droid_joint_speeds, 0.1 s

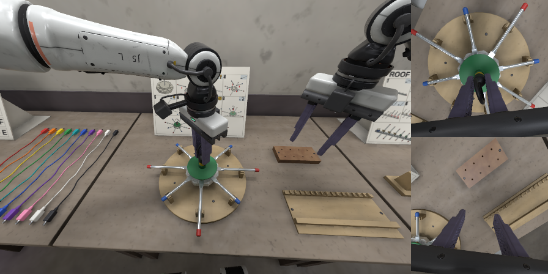R joints 116 64 -95 111 -73 103 -80, 394 -308 952, 0 0 -100, -78 -62 0, 60. L joints 117 8 -108 91 -63 77 21, 418 -17 890, 0 0 -100, 82 57 0, 23. Torso joints 247. Base. Camera 152 -6 1222, 73 -6 -68, -8 -100 0

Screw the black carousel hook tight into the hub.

[0.00, 0.00, 0.00, 0.00, 0.00, 0.00, 0.00, 0.53, -0.19, 0.06, 0.23, 0.01, -0.21, 0.18, -1.68, 1.00, 0.000, 0.000, 0.000, 0.00]
